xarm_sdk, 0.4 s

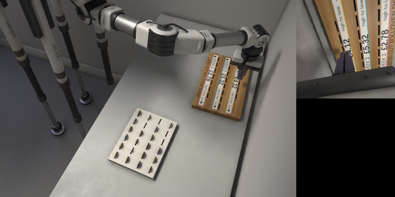R 842 185 75, -1 1 -100, -98 -17 1, 2. Base. Camera 897 -682 978, -30 51 -81, 86 51 0
arm.set_servo_cartesian([842.0, 185.0, 74.7, 179.6, 0.4, -80.0])
arm.set_gripper_position(13)
base.move(0.0, 0.0, 0.0)

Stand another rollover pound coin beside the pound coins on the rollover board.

arm.set_servo_cartesian([848.5, 192.8, 66.2, 179.9, 0.5, -79.8])
arm.set_gripper_position(0)
base.move(0.0, -0.2, 0.0)
